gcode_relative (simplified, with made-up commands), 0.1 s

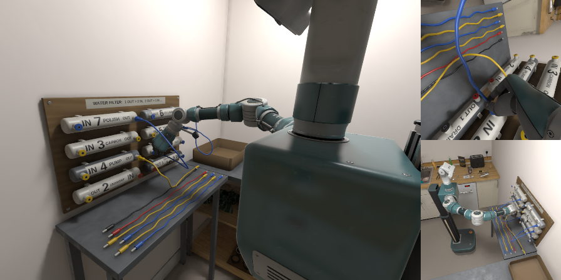R 722 -236 183, 63 -23 -74, -14 91 -40, 0, tips 17 39 125, 17 53 126, 7 44 69, -10 40 61, -21 39 56. Base. Camera 10 314 505, 58 -77 -27, -79 -61 5

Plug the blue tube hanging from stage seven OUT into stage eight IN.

G91 G1 X0.0 Y0.0 Z0.0 A0.0 B0.0 C0.0 S0.2
M100 (thumb) -1.0 -3.0 2.0
M100 (index) -0.9 2.1 2.0
M100 (ring) 0.0 1.0 0.2
M100 (little) -0.3 1.1 -1.3
